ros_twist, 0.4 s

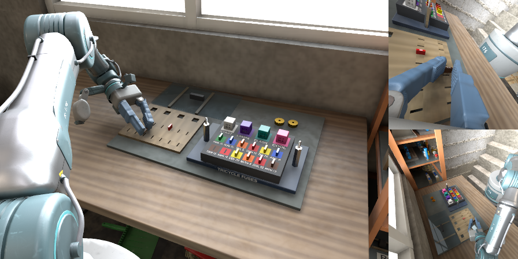R 520 204 44, -40 -83 -39, -91 36 17, 16. Base. Camera -29 -254 559, 71 37 -60, 44 -90 -4

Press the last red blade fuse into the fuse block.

twist: {linear: {x: 0.002, y: 0.002, z: -0.010}, angular: {x: 0.00, y: 0.00, z: 0.00}}
gripper: {position: 0.014}
cmd_vel: {linear: {x: 0.000, y: 0.000}, angular: {z: 0.000}}
